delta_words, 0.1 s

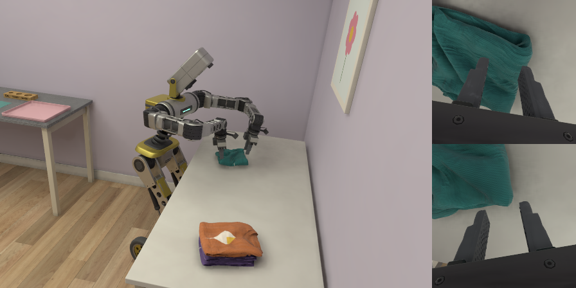R 103 878 1786, 11 98 18, 13 17 -98, 36. L 254 863 1837, -16 98 12, 14 15 -98, 36. Base. Camera 1735, 3 41 91, 100 -8 0

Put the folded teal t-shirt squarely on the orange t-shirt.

R right 8 down 1 away 1 ccw 2 L left 1 down 12 near 19 tipaway 1 ccw 2 B500500500
